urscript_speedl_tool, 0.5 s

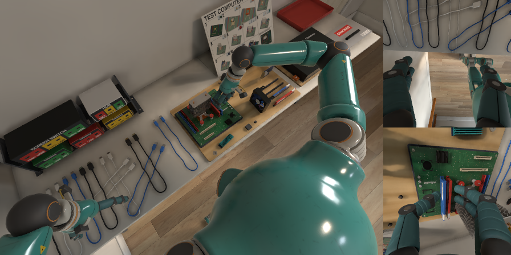R 96 698 449, -22 96 -15, -73 -26 -63, 25, tips 0 -21 145, 12 22 147, -12 22 147. L -290 578 1, 0 100 0, 81 0 58, 126, tips 0 75 145, 12 -74 147, -12 -74 147. Base. Camera 795, -5 90 43, 100 5 0

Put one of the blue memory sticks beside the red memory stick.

speedl(in_tool([-0.017, -0.018, -0.015, 0.06, 0.39, -1.50]), a=5) # right
rq_move(191) # right
set_thumb([0.000, 0.000, 0.000]) # right
set_index([0.000, 0.000, 0.000]) # right
set_middle([0.000, 0.000, 0.000]) # right
speedl(in_tool([0.000, 0.000, 0.000, 0.00, 0.00, 0.00]), a=5) # left
rq_move(0) # left
set_thumb([0.000, 0.000, 0.000]) # left
set_index([0.000, 0.000, 0.000]) # left
set_middle([0.000, 0.000, 0.000]) # left
set_base([0.000, 0.000, 0.000])
